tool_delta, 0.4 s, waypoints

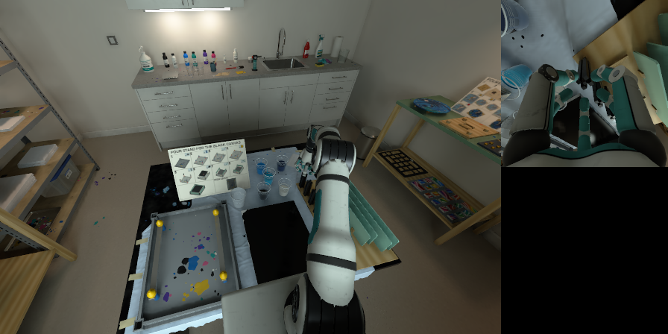R 311 765 759, 1 100 0, 23 0 -97, 43, tips 0 -29 147, 28 -9 147, 18 24 146, -17 24 147, -28 -9 147. Base. Camera 915, 0 70 72, 100 0 0

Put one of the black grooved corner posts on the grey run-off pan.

R499501595500499500499i500500500m500500499r500500500l500500500
